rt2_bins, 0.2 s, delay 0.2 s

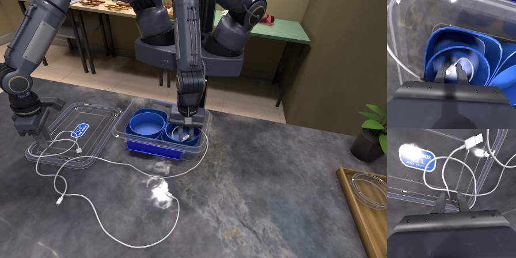R 585 -362 28, 0 1 -100, 93 38 0, 28. L 436 71 22, 0 0 -100, 12 -99 0, 24. Base. Camera 982 162 560, -74 -9 -67, -19 98 8

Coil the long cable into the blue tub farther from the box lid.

0 127 130 161 129 128 147 191 136 122 154 128 128 117 198 128 128 128
